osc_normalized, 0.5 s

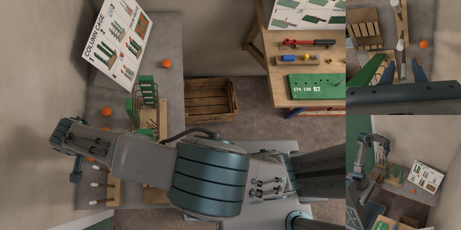R 550 -92 290, -1 0 -100, 100 -2 -1, 36. Base. Camera 330 33 1028, -2 -31 -95, -100 3 2

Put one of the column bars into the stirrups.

[-0.001, -0.001, 0.008, 0.000, 0.000, 0.000, 1.00, 0.000, 0.000, 0.000]
